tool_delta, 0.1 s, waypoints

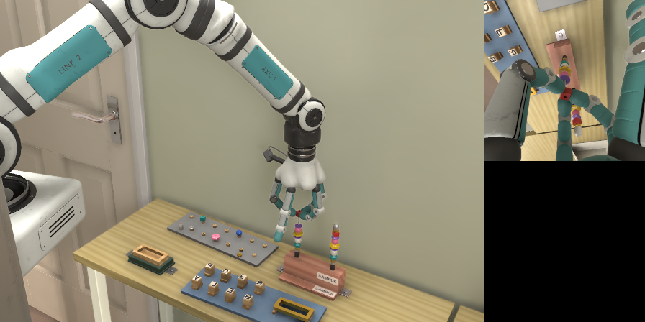R 127 670 1077, 0 100 0, 98 0 -19, 11, tips 0 -13 133, 98 -32 140, 8 12 133, -8 11 132, -100 -32 140. Base. Camera 832, 0 44 90, 100 0 0

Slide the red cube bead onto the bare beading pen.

R500500511500500499489t500503498i500500500m498498498r502498498l496499496 B500500500
